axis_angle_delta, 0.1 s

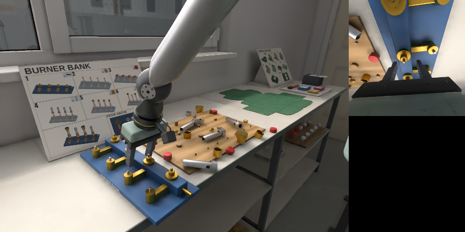R 556 -339 44, 13 -28 -95, 93 38 1, 52. Base. Camera 655 157 358, -35 -86 -36, -93 37 1

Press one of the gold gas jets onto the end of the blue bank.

position: -0.3 0.1 -0.3; rotation: 0.18 0.44 -0.88 0.7
base: 0.0 0.0 0.0
